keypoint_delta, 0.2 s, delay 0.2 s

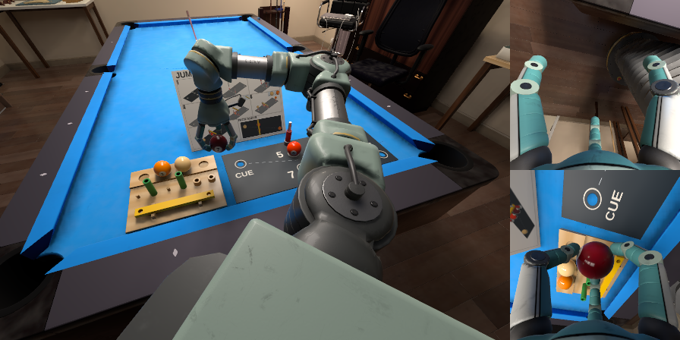R -114 407 494, 0 100 0, 7 0 -100, 52, tips 0 -33 146, 29 17 146, -29 17 146. L -441 329 -103, 0 100 0, 50 0 87, 142, tips 0 82 147, 71 -41 147, -71 -41 147. Base. Head -60 47. Camera 555, 0 73 68, 100 0 0

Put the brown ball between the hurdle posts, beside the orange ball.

R613493512508499484494499513t500510497i487493495m513492495 L500500500500500500500500500 B500500500
